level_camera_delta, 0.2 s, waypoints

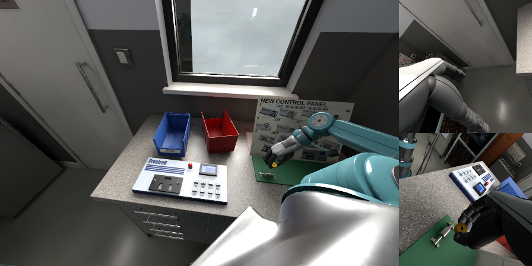R 316 475 342, 0 100 0, -100 0 -6, 16, tips 15 31 124, 24 63 125, 6 61 125. L -485 214 30, 0 100 0, 60 0 -80, 96, tips 15 12 123, 21 -106 124, 4 -106 125. Base. Head -37 41. Camera 566, 0 66 75, 100 0 0

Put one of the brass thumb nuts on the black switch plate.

R445500492500465500486t500512496i499495499m500494498 L500500500
